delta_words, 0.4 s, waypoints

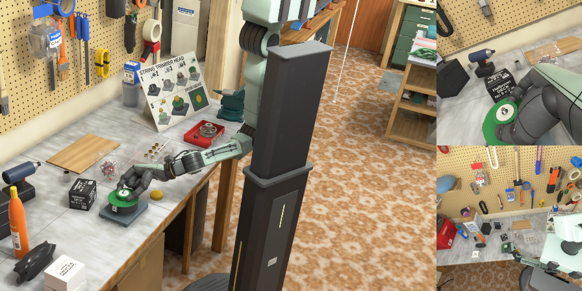R -226 1044 1410, -58 58 -57, -69 1 72, 26, tips 20 25 149, 20 86 149, 8 54 76, -14 52 68. Base. Camera 1128, 5 50 86, 100 -10 0

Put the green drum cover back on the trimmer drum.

R down 2 tipaway 0 open 4t500497500i500503500m500500500r500500500 B500500500
